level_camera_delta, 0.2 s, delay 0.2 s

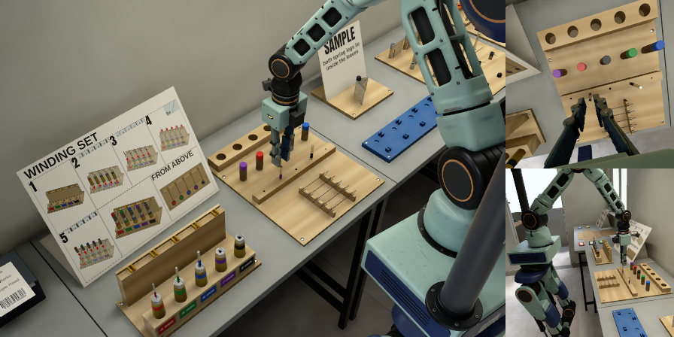R 80 944 1015, -1 100 0, 73 1 69, 20. Base. Camera 1049, 1 70 72, 100 -1 0

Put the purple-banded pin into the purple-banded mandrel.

R500503499500500499500 B500500500
